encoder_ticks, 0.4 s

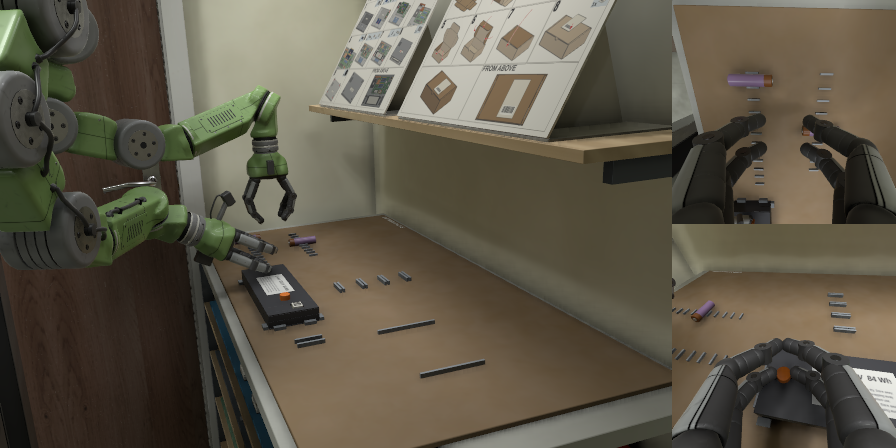R joints -68 -44 65 67 103 71 -34, 402 99 921, 85 16 -50, 17 -98 -1, 0, tips 19 -8 146, 18 5 146, -18 14 146, -18 -16 146. L joints 21 -18 79 45 131 134 -71, 468 346 945, 0 0 -100, 100 -1 0, 40, tips 18 28 146, 18 -28 147, -18 -28 147, -18 28 146. Torso joints 775. Base. Camera 184 -1042 1279, 29 92 -25, 95 -32 -5
1280,1543,2787,2808,3223,2856,1660,0,19,-8,146,18,5,146,-18,14,146,-18,-16,146,2286,1839,2942,2564,3533,3571,1239,40,18,28,146,18,-28,147,-18,-28,147,-18,28,146,775,0,0,2048

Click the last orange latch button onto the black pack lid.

1280,1544,2786,2807,3223,2855,1660,13,19,-17,146,18,16,146,-18,18,146,-18,-18,146,2286,1839,2942,2564,3533,3571,1239,40,18,28,146,18,-28,146,-18,-28,147,-18,28,146,775,0,0,2048
